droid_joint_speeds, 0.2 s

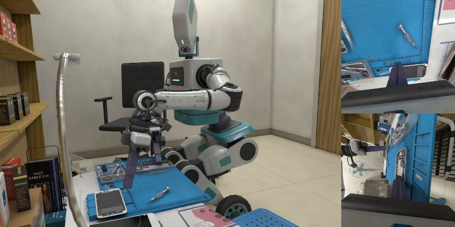R joints 34 -4 -76 82 -141 25 -97, 356 325 18, 18 92 -35, -7 -34 -94, 0. L joints 50 69 -45 75 75 -79 2, 519 543 44, 25 0 -97, -3 100 -1, 1. Torso joints 20. Camera 631 1286 373, -32 -93 -16, -94 33 -3

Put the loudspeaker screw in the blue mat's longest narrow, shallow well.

[0.00, 0.00, 0.00, 0.00, 0.00, 0.00, 0.00, 1.00, 0.07, -0.22, -0.02, -0.45, -0.07, 0.07, -0.28, 0.96, 0.000]
